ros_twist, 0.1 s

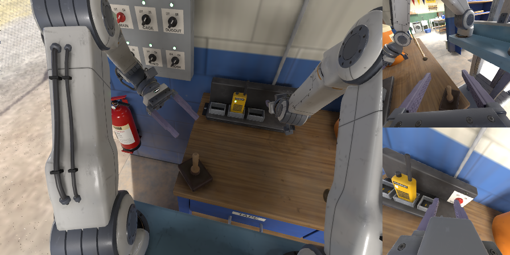R 877 -173 1070, 84 -1 -54, 16 -95 27, 39. L 595 122 1160, -41 -82 -39, -89 45 0, 79. Camera 236 18 1569, 64 15 -75, 23 -97 0

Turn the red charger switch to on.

right_twist: {linear: {x: 0.032, y: -0.121, z: -0.138}, angular: {x: -0.62, y: -0.50, z: -0.08}}
right_gripper: {position: 0.039}
left_twist: {linear: {x: 0.000, y: 0.000, z: 0.000}, angular: {x: 0.00, y: 0.00, z: 0.00}}
left_gripper: {position: 0.079}
